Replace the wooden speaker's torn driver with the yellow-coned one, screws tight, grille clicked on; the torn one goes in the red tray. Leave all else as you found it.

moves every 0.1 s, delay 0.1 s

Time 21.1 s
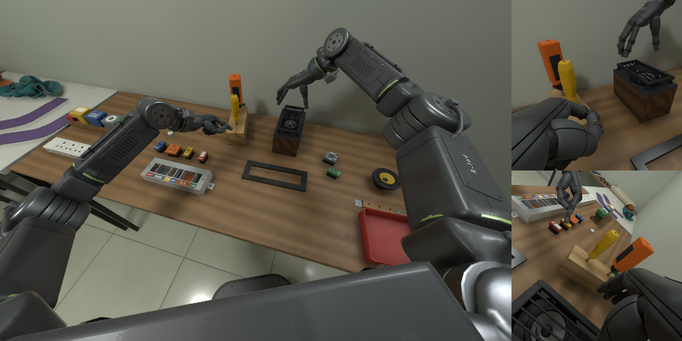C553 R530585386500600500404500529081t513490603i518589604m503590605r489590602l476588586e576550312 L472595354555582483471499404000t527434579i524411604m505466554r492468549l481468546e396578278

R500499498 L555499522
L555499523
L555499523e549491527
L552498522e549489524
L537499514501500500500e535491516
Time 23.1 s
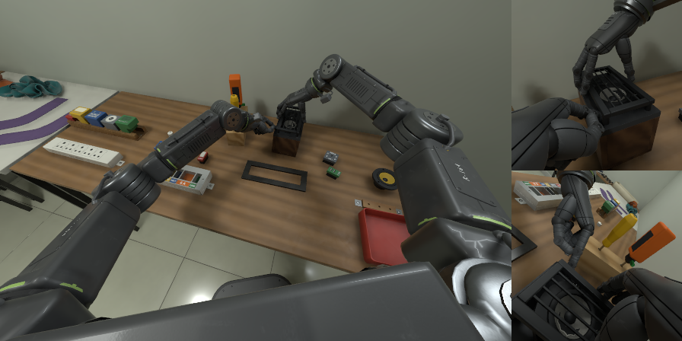C553 R531599385500600500404500529081t513490603i518589604m503590605r489590602l476588586e578558311 L510604364555582484471500404000t527434579i525410604m505466554r492468549l481468546e428580294

L500504499i498497498
Li498497498
Li497497497
hold
Li496498497
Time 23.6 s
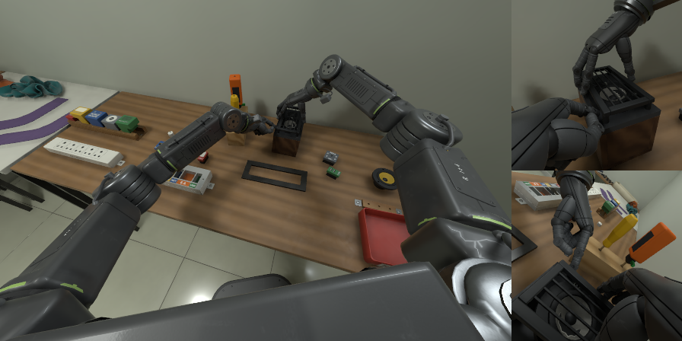C553 R531599385500600500404500529081t513490603i518589604m503590605r489590602l476588586e578558311 L510605364556582484471501404000t527434579i526407602m505466554r492468549l481468546e428580294

Li496499497
R499499500 Li495500499
hold
Li495501501
Li495501501
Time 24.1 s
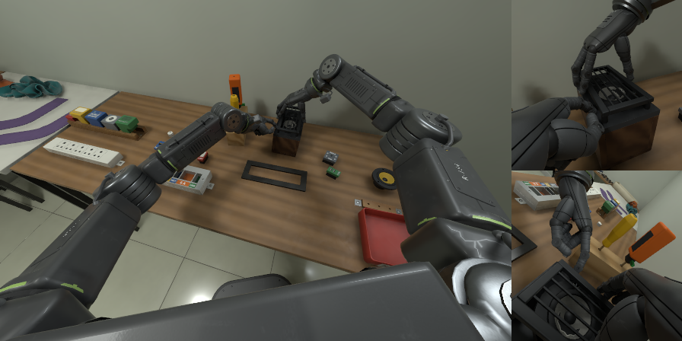C553 R531599385500600500404500529081t513490603i518589604m503590605r489590602l476588586e578558311 L510605364555582484471501404000t527434579i525406599m505466554r492468549l481468546e428580294

Li494502502
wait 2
Rt500505501i500495501m500495500r500495500l500497502 Li494503502
hold
Ri500495501m500495500r500495500l500497502
Ri500496500m500495500r500495500l500496502
Rt500501501i500499500m500495500r500495500
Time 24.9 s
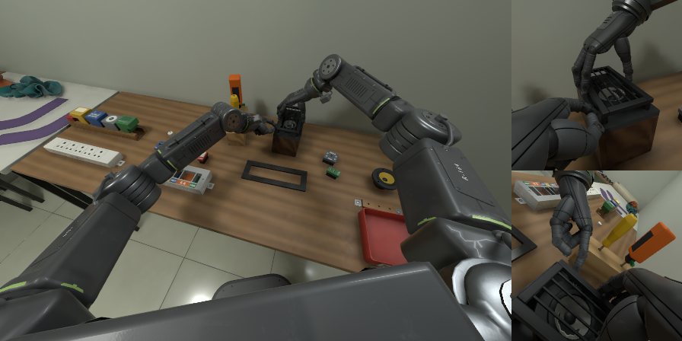C553 R531599385500600500404500529079t513493604i518584605m503584605r490584602l476584588e578558311 L510605364556582484471502404000t527434579i525406601m505466554r492468549l481468546e428580294

Rt500513502i500495501m500498500r500495500l500496502 L498503500498500501500i494503501
Rt501535501i500484502m500493500
Rt503555493i499473501m500488500r500494501 Li494504502
Rt504557490i499470501m500485500r500492501
Rt504556489i499469500m500484500r500491501l500499500 Li494504502
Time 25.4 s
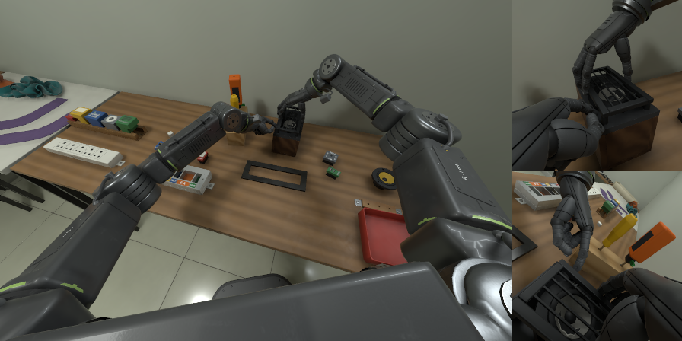C553 R531599385500600500404500529074t513497605i518583605m503584605r489584602l476580590e577558311 L510605364556582484470502405000t527434579i525407601m505466554r492468549l481468546e428580294

Rt503555489m500483499
Li494505502
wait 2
R498497499
R498494499 Li494505502
R498491499
R498489499
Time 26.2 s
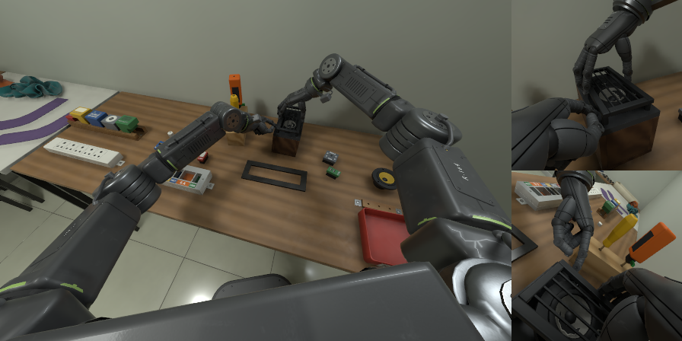C553 R531598385500600500404501529074t513497605i517583605m503583605r489584602l476579590e577558311 L510604364556582484470502405000t527434579i525407602m505466554r492468549l481468546e427580294

R498486499
R499487499 Li494504501
R499483500 Li494506501
R500478500
R499480499
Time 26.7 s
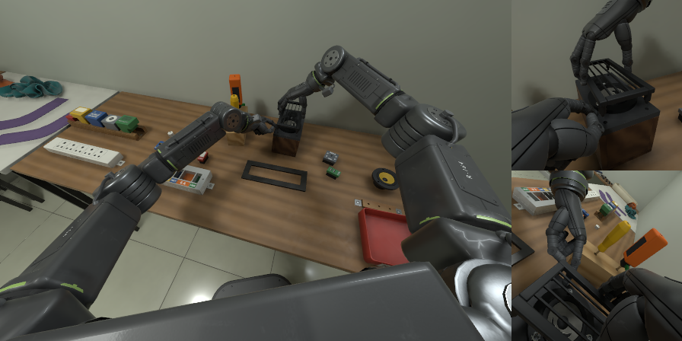C553 R531592385500600500404500529074t513497605i517583605m503584605r489584602l476579590e578555311 L510605364556582484470502405000t527434579i524407601m505466554r492468549l481468546e428580294

hold
hold
Li493507502
hold
Rt501554489m501483499r501490501 Li493507503
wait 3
